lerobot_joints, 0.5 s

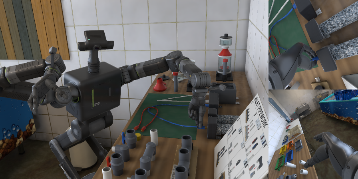R joints 37 117 20 139 -103 102 -19, 365 -414 305, 87 -10 -49, -16 -99 -7, 96, tips 15 -12 123, 21 106 124, 4 106 125, -13 107 122, -28 104 102. L joints 120 25 -112 65 -65 90 -14, 624 173 45, 32 -45 -83, 58 -60 55, 9, tips 14 -36 124, 24 -59 125, 7 -60 125, -10 -43 56, -22 -42 51. Torso joints 169. Base. Camera 1239 -804 669, -69 64 -35, 70 71 -7
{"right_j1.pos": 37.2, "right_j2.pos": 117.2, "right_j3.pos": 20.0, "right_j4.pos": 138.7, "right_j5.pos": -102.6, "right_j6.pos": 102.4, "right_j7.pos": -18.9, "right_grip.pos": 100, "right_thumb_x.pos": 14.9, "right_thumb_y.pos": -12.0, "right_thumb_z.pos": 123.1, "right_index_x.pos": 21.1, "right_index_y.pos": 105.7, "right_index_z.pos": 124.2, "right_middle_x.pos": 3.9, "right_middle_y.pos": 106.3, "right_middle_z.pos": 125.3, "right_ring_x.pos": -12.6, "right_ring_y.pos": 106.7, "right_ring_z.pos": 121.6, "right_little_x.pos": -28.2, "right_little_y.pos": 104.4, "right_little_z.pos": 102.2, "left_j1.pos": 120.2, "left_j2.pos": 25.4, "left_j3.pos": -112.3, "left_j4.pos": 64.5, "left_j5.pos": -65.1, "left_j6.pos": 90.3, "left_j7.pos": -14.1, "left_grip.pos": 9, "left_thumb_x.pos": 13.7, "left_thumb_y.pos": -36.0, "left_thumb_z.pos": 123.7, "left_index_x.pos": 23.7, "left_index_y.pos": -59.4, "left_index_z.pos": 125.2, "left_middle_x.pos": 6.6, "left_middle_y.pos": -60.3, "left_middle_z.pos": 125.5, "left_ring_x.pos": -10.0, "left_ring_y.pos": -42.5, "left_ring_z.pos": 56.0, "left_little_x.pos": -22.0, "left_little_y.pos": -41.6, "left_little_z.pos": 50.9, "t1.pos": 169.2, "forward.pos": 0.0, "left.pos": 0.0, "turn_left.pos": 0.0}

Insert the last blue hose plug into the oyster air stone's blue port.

{"right_j1.pos": 37.0, "right_j2.pos": 117.3, "right_j3.pos": 20.1, "right_j4.pos": 138.6, "right_j5.pos": -102.5, "right_j6.pos": 102.3, "right_j7.pos": -18.8, "right_grip.pos": 100, "right_thumb_x.pos": 14.9, "right_thumb_y.pos": -12.0, "right_thumb_z.pos": 123.1, "right_index_x.pos": 21.1, "right_index_y.pos": 105.6, "right_index_z.pos": 124.2, "right_middle_x.pos": 3.9, "right_middle_y.pos": 106.3, "right_middle_z.pos": 125.3, "right_ring_x.pos": -12.6, "right_ring_y.pos": 106.7, "right_ring_z.pos": 121.6, "right_little_x.pos": -28.2, "right_little_y.pos": 104.3, "right_little_z.pos": 102.2, "left_j1.pos": 119.3, "left_j2.pos": 24.2, "left_j3.pos": -112.2, "left_j4.pos": 60.2, "left_j5.pos": -65.3, "left_j6.pos": 91.1, "left_j7.pos": -16.8, "left_grip.pos": 0, "left_thumb_x.pos": 18.1, "left_thumb_y.pos": -59.7, "left_thumb_z.pos": 113.6, "left_index_x.pos": 21.8, "left_index_y.pos": -47.1, "left_index_z.pos": 120.2, "left_middle_x.pos": 5.3, "left_middle_y.pos": -48.2, "left_middle_z.pos": 119.3, "left_ring_x.pos": -10.5, "left_ring_y.pos": -42.1, "left_ring_z.pos": 56.7, "left_little_x.pos": -21.4, "left_little_y.pos": -41.6, "left_little_z.pos": 51.6, "t1.pos": 169.2, "forward.pos": -0.1, "left.pos": 0.1, "turn_left.pos": 0.0}
